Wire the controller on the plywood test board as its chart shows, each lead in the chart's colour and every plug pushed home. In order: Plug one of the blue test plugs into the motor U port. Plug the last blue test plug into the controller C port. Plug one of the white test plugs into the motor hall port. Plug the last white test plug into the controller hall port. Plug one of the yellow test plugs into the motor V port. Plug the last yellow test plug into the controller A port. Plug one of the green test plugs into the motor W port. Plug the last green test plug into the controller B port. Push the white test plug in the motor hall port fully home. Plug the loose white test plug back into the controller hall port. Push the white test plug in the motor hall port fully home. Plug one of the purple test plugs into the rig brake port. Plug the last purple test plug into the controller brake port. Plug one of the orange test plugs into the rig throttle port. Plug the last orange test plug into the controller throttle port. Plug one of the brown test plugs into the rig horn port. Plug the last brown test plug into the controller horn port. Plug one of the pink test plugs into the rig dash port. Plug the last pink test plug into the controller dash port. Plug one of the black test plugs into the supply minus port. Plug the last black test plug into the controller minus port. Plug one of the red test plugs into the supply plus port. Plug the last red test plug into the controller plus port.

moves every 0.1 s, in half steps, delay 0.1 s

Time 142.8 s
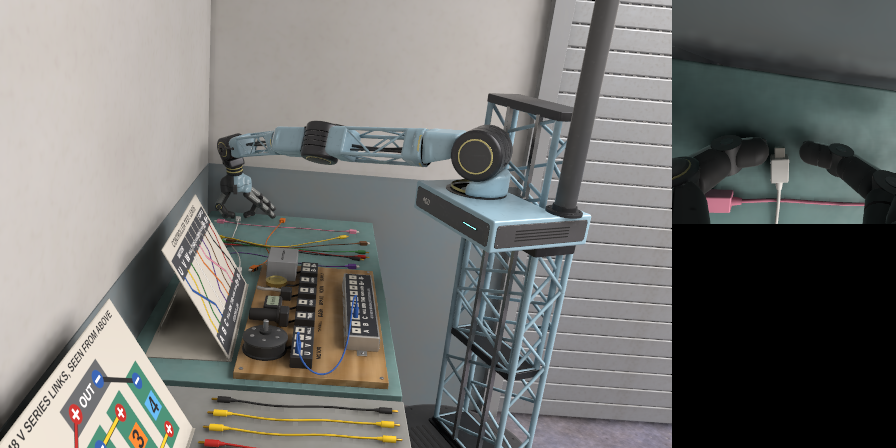C519 R428697823511598515599488508028t500474658i530625657m500525660r470624657e500602732

R500498498
hold
hold
hold
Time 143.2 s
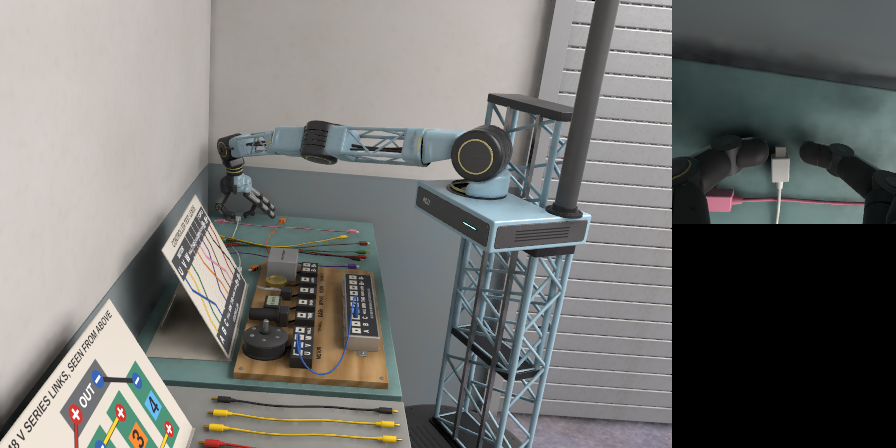C519 R428696822511598514599488508028t500473658i530625657m500525660r470624657e499602731

hold
R500500498
R500500490
R502500481500498500500
R503498477502498500500
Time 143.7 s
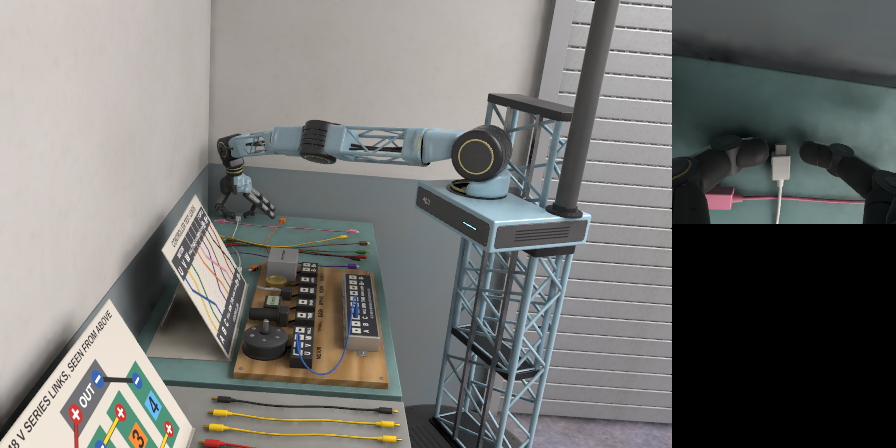C519 R428697821510598514599488508028t500473658i530625657m500525660r470624657e498601730

R503498479
R501500487
R501500496
hold
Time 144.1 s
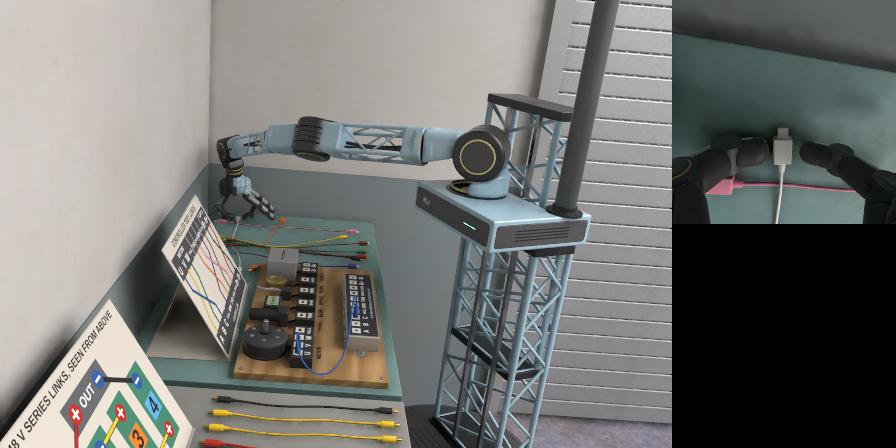C519 R428697818510598515599488509028t500473658i530625657m500525660r470624657e494598722

hold
Rm500498500
Rt500504500m500494500
Rt500507500m500491500
Rt500510500m500495500
Rt500509500m500494500
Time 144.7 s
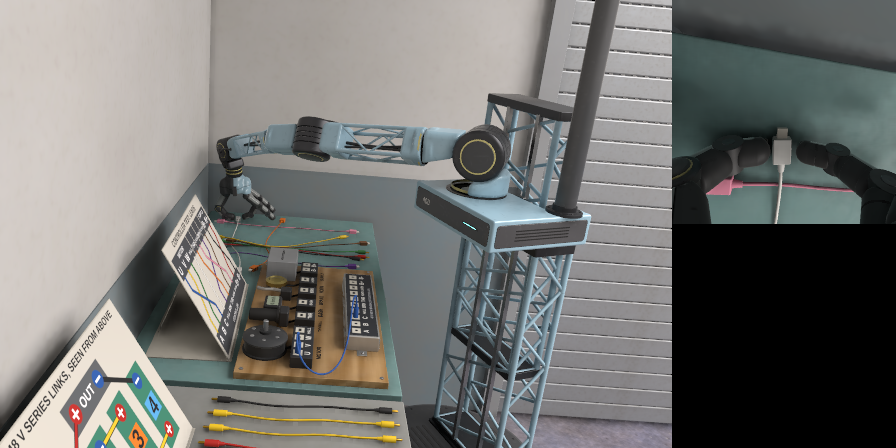C519 R429697818511598515599488509024t500475658i530625657m500522660r470624657e494598722

Rt500498499m500499499
Rt500497498i500498502m500495497r500499501
Rt500499498i500493506m500492496r500493506
Rt500502498m500492496
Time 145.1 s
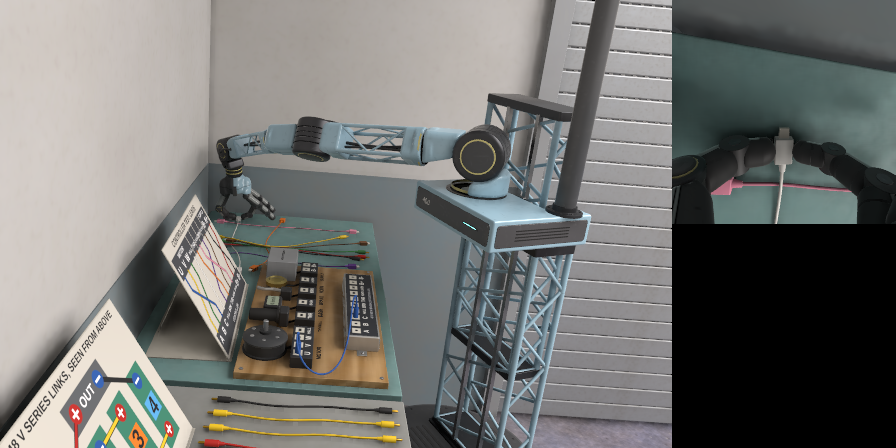C519 R429697818511598515599488509015t500479658i530625657m500518660r470624657e494598722

R500500500i500492506r500492506
Rt500505498i500492506m500494498r500492506
Ri500492506r500492506
Ri500492505r500492505
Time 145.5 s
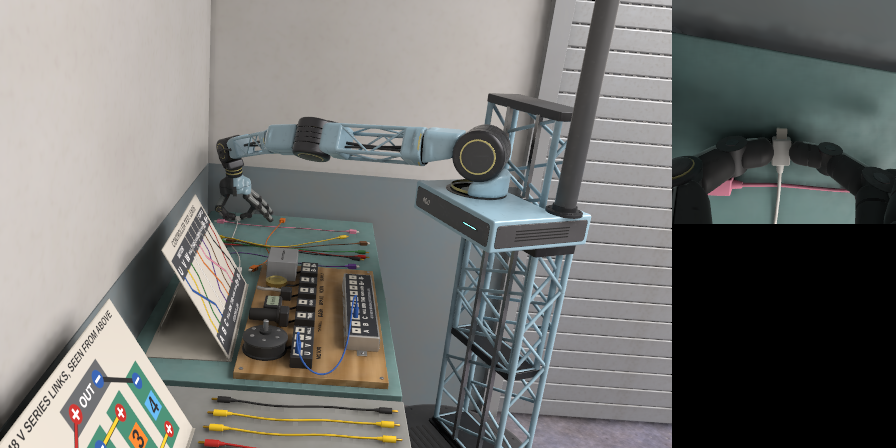C519 R429697818511598515599488509013t500478657i530616664m500515659r470615664e494598722

Rt500505498i500492505m500493497r500492505
Ri500492505r500492505
Ri500492505m500492497r500492505
Ri500492505r500492505
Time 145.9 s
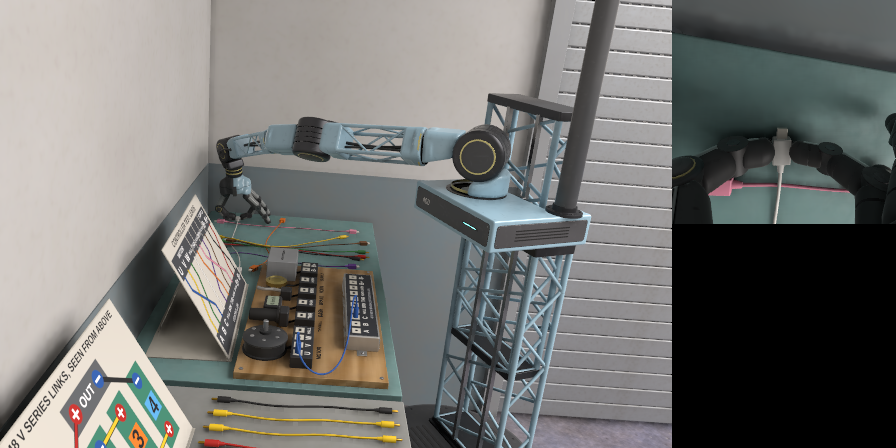C519 R429697818511598515599488509013t500479657i530606670m500515660r470606671e494598722

R500492500
R500486500
R500478500i500498501r500498501
R502474500
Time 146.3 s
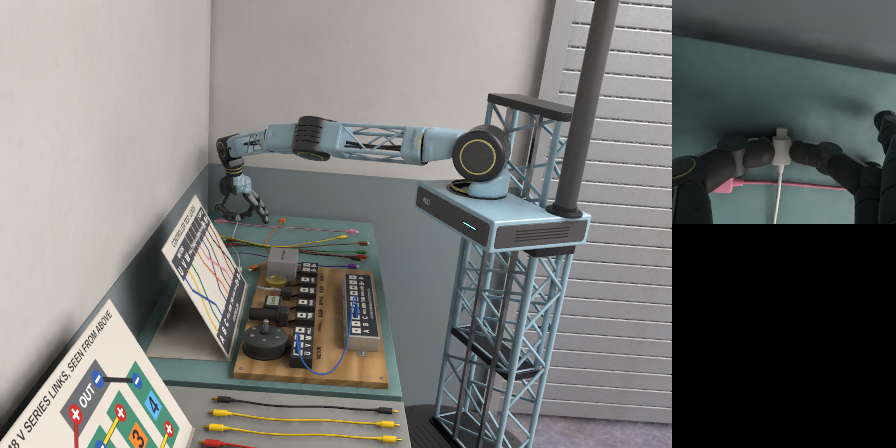C519 R428695818511598515599488509012t500479658i530599675m500515660r470599675e493597722

R500480498
hold
R500498500
hold
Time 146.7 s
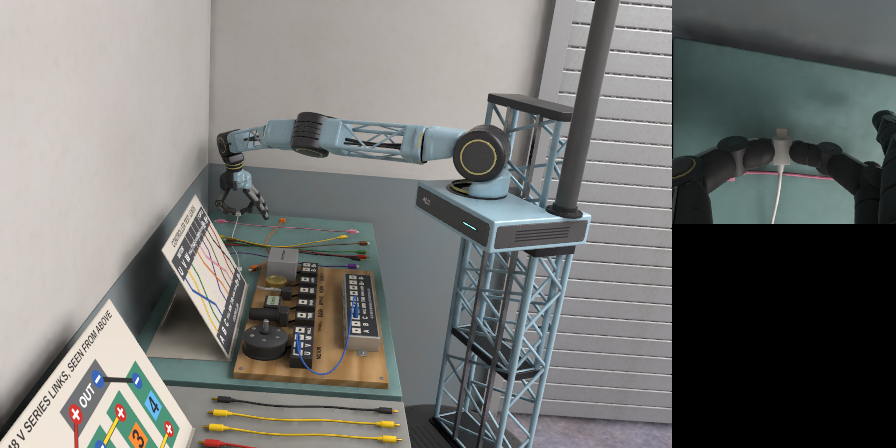C519 R429691817510598515599488509012t500479658i530598676m500515660r470599675e493594720

hold
R501476498498502500500
R504450493497506503500t500507497i500500499m500489494
R508420484493516506500t500509496m500486492
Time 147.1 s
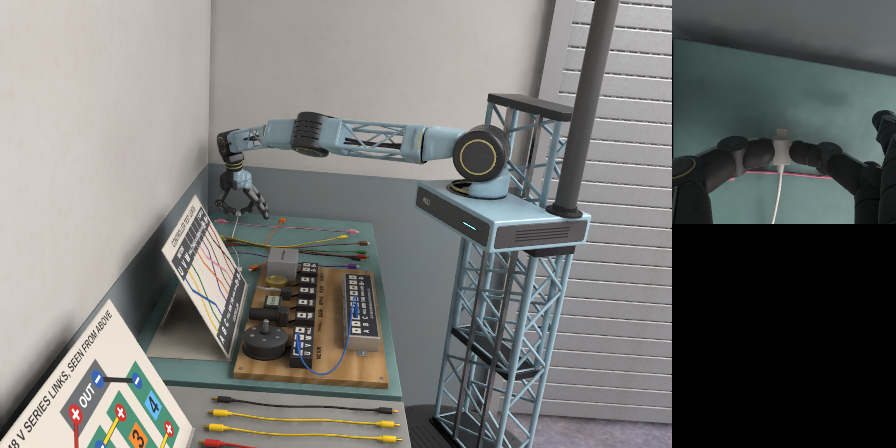C519 R429690817511598515599488508012t500479658i530598676m500515660r470599675e492593720

R516402473487526507500i500499500m500485492r500499500
R519384469482532509500i500498501
R522372466480536511500t500509495r500499500
R524366463478538512500r500497501
